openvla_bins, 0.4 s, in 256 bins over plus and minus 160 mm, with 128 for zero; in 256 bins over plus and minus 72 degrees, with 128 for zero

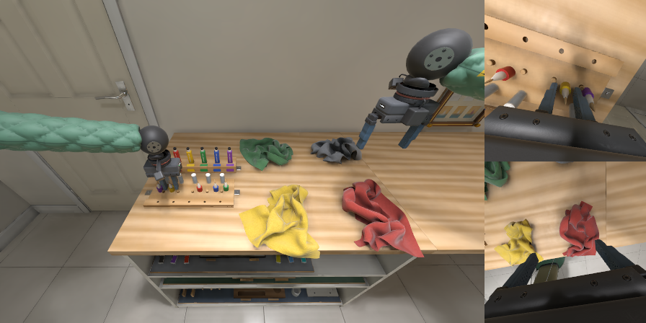R 384 -49 483, 0 77 64, 100 -2 2, 110. L -273 94 675, 0 77 64, -100 5 -5, 31. Base. Camera 532, 0 -77 -64

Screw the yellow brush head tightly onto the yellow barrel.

128 128 128 128 128 128 255 128 130 130 127 128 128 1 128 128 128
